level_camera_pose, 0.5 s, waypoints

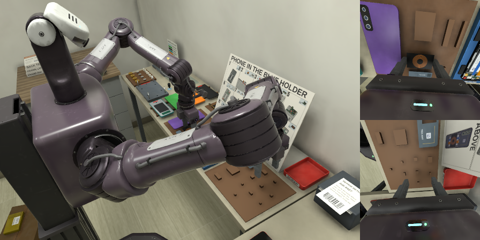R 203 635 575, 0 100 -1, 89 0 46, 61. L -37 699 895, 0 100 0, 46 0 -89, 70. Base. Camera 723, -7 58 81, 99 11 0
R551659394500600499589500546061 L491675474500600500546500411070 B500500500

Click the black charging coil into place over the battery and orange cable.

L496669465500600500546500411066
